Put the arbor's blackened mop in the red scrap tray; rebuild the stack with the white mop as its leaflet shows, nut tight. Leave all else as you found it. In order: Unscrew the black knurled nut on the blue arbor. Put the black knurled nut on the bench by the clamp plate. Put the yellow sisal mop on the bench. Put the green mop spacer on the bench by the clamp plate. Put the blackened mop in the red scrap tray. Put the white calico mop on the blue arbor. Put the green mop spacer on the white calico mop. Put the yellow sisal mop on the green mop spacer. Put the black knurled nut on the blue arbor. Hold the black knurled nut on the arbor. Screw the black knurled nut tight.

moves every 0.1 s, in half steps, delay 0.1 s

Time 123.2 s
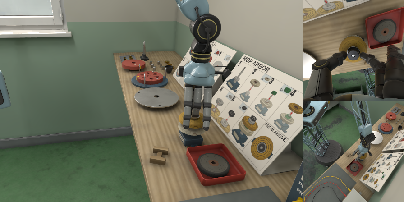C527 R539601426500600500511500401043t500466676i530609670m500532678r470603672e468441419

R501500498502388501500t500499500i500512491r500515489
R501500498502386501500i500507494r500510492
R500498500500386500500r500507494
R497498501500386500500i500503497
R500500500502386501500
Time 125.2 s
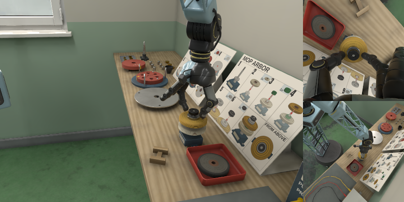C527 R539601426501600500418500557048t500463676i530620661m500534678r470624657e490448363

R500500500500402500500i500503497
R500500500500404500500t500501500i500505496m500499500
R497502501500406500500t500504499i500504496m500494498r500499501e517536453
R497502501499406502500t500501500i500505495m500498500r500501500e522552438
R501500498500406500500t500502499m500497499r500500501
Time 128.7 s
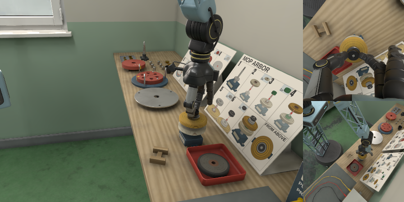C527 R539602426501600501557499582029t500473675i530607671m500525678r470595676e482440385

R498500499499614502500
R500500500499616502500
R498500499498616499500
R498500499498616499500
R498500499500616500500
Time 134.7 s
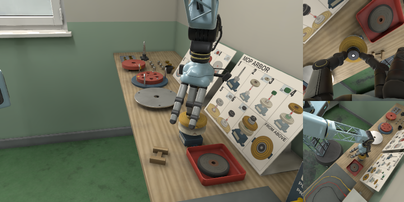C527 R539602426500600500457500410032t500471676i530623658m500526678r470624657e499471337

Rt500504498i500499501m500490497r500497502
R498500499500504500500t500508497i500494505m500483495r500493506
R500500500500522500500t500509497i500491507r500493506
R500500500500546500500t500510497i500491507r500492506
R500500500500568500500i500492506r500492506e495480515
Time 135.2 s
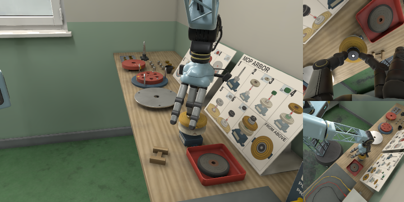C527 R539602426500600500448500415030t500472676i530616664m500525678r470618663e499469338

R500500500500582500500i500492505r500492506
R500500500500590500500i500492505r500492505e493474525
R500500500500592500500i500493504r500492505
R500500500500592500500i500493504r500493504
R500500500500594500500i500493504r500493504e478438573
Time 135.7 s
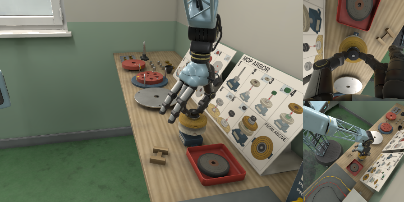C527 R539602426500600501403500474029t500472675i530605671m500525678r470606671e497462345

R500500500500596500500e471428587
R500498500498596499500i500496502r500495503
R500498500500598500500
R501500498500600500500
R500500500500600500500i500498501r500499500
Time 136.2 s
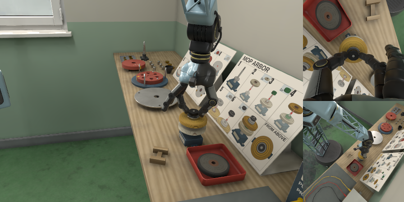C527 R539602426500600501418500557029t500472675i530598675m500525678r470599675e491449362

R500500500500600500500
R501500498500602500500
R500500500497604501500r500498501
R500500500497606501500e483482549
R498500499500608500500
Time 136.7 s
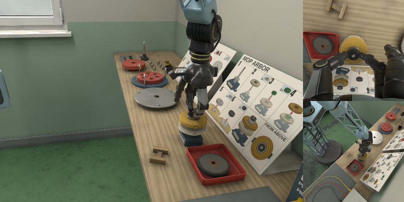C527 R539602426500600500496500600029t500472675i530597676m500525678r470597675e486444375

R499500497500610500500
R500500500500610500500
R500500500498612499500
R498500499498614499500
R498500499499614502500
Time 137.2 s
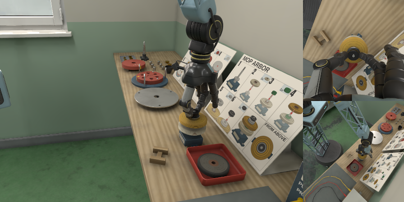C527 R539602426500600500582499557029t500473675i530597676m500525678r470596676e480440390

R498500499500614500500
R499500497500616500500
R498500499500616500500e479500552
R498500499499606502500
R498500499499584502500
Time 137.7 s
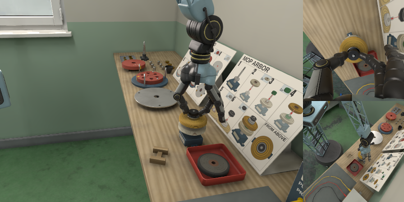C527 R539602426500600501591500458029t500473675i530597676m500525678r470596676e475439403

R500500500498556499500
R498500499498528499500
R498500499500508500500
hold
hold
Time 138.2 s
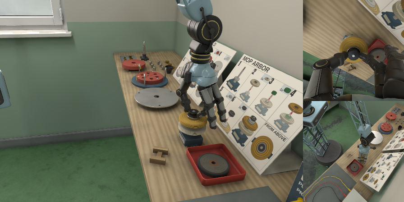C527 R539602426500600500571500429029t500472675i530597676m500525678r470596676e473440407

R500500500500508500500t500512496i500500499m500481493r500501499
R500500500500518500500t500521492i500502498m500467486r500503498
R498500499500528500500t500528488i500502499m500457478r500502499
R498500499500538500500t500529488i500501500m500457478r500500499
R498498499500542500500i500498501m500457478r500498501
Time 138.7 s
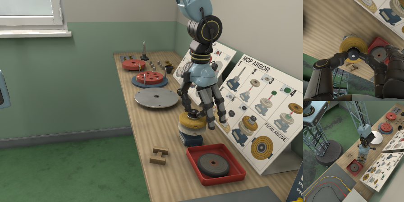C527 R540602426500600500559500419028t500473675i530598675m500524677r470598675e472440410

R500498500500544500500i500497501
R500500500500544500500i500497501r500498501
R500498500500544500500
R498498499500544500500
R498500499499542502500
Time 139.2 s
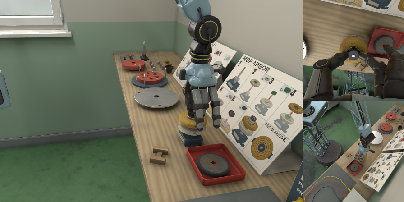C527 R540602426501600500525500403028t500473675i530595676m500524677r470595676e469441415

R500498500499534502500
R500498500500524500500
R500500500500518500500
R500500500500494500500
hold
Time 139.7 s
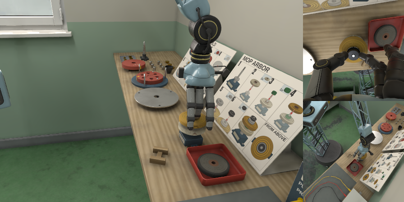C527 R539602426500600500502500400028t500473675i530595676m500524677r470594676e468442418

hold
hold
hold
R503498499t500516494m500474490
Rt500502500m500497500
R503496499t500499500m500501500
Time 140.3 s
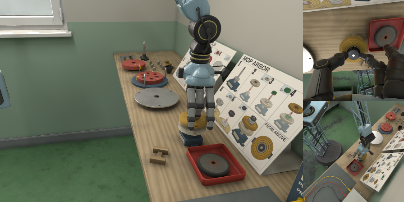C527 R539602426500600500507500400028t500473675i530595676m500524678r470594676e468441418

hold
R502498501t500500499m500500499
R502494501t500500499
R500478500t500497500m500503500
R498456499t500491500i500514493m500509500r500514493
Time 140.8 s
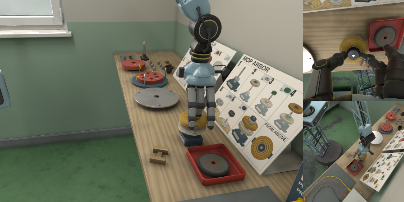C527 R540601426500600500508500400033t500470675i530595676m500527678r470594676e468440417

R492428497501500496500t500488500i500520489m500512500r500520489
R483412494503500492500t500489500i500522486m500511500r500522486
R464416487509500482500i500515489r500516489e423418471
R444432478512500472500i500511491r500511491e412414462
R435448473514500467500r500507494e416416443
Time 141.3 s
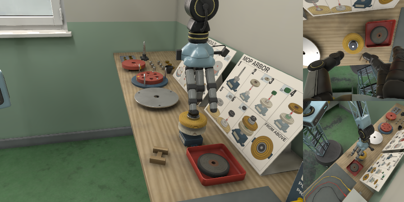C527 R535583424509599504508503400058t500458675i530619662m500540678r470620661e452423411

R439456474513500469500i500504497
R455468478509500475500i500502498
R469478485506500483500
R485490495
hold
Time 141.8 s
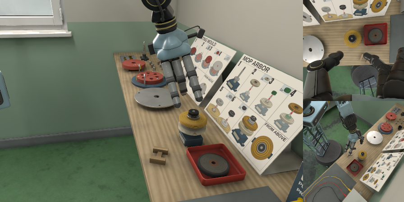C527 R523574419531594512510510401059t500458675i530624657m500540678r470624657e441411397

R500500500500500500500
hold
R498500499
hold
hold
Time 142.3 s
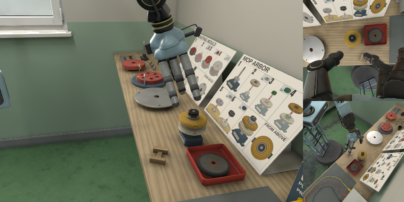C527 R523573419532594513510510401059t500458675i530624657m500540678r470624657e441410395

hold
hold
hold
hold
hold
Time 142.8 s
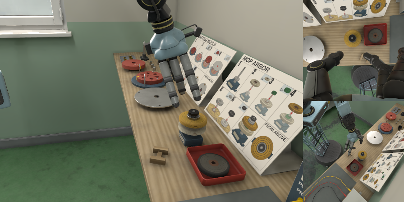C527 R523573419532594513510510401059t500458675i530624657m500540678r470624657e441410395

hold
hold
hold
hold
hold
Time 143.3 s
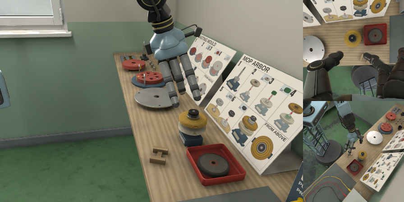C527 R523573419532594513510510401059t500458675i530624657m500540678r470624657e441410395

done
